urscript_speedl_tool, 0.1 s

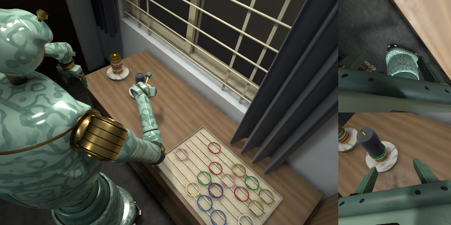R -81 829 815, 8 68 73, 99 0 -11, 81. L -471 814 833, 0 100 1, 97 0 -26, 110. Base. Camera 980, 4 78 62, 100 -5 0

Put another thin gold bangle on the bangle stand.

speedl(in_tool([-0.050, 0.176, -0.164, -0.49, 0.01, 0.48]), a=5) # right
rq_move(67) # right
speedl(in_tool([0.000, 0.000, 0.000, 0.00, 0.00, 0.00]), a=5) # left
rq_move(0) # left
set_base([0.000, 0.000, 0.00])
